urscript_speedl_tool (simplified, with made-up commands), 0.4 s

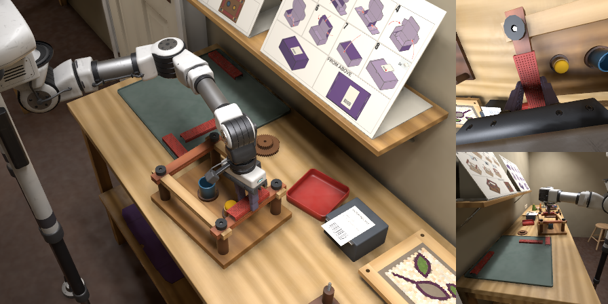R 3 1080 909, 8 99 -8, -68 12 73, 34. Base. Camera 2018, -3 70 71, 100 4 0

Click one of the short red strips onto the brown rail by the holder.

speedl(in_tool([-0.001, -0.005, 0.008, 0.04, 0.01, 0.00]), a=5)
rq_move(199)
set_base([0.000, 0.000, 0.000])
